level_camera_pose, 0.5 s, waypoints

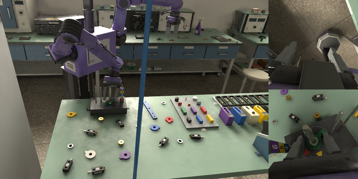R -101 629 960, -8 71 -70, -99 0 11, 55. L 278 374 1409, 0 100 0, -64 0 -77, 94. Base. Camera 698, 3 51 86, 100 -5 0
R475657490492571430401500511055 L570593602500600500436500423094 B500500500

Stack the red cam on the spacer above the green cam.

R475649490492570429401500512055 L569593602
